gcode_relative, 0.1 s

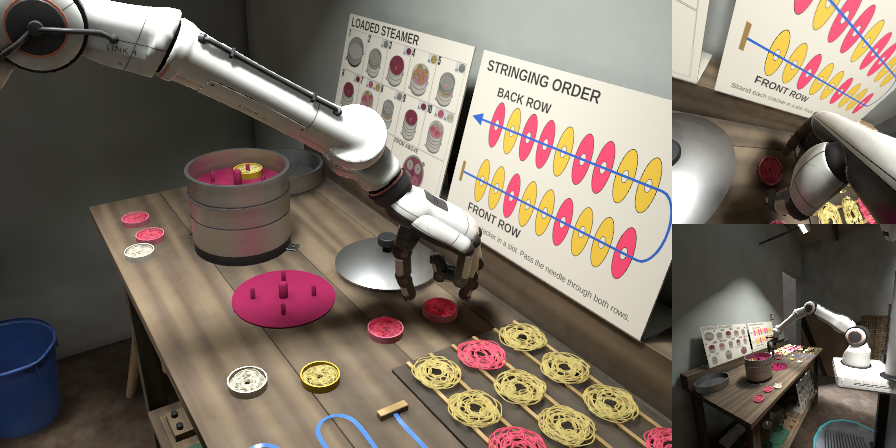R 790 -348 51, 0 0 -100, 74 -68 0, 43, tips 21 22 177, 21 111 178, 9 62 105, -14 57 94, -30 55 85. Base. Camera 97 -898 613, 59 67 -45, 75 -66 -1

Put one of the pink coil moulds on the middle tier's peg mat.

G91 G1 X0.0 Y0.0 Z0.0 A0.0 B0.0 C0.0 S43.1
